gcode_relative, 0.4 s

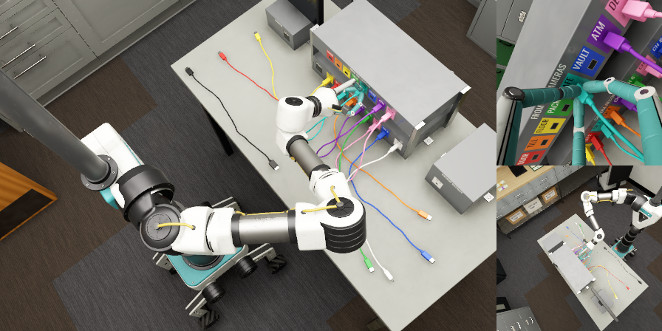R 694 -124 181, 84 -1 -54, -54 1 -84, 6, tips 0 -3 196, 11 6 198, -11 6 198. Base. Camera 144 -611 1428, 11 38 -92, 79 -60 -15

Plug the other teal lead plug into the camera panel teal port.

G91 G1 X-9.4 Y1.1 Z-0.5 A0.0 B0.0 C0.0 S9.2
M100 (thumb) 0.0 -5.3 1.2
M100 (index) 33.8 10.6 14.6
M100 (middle) -32.8 10.3 13.5
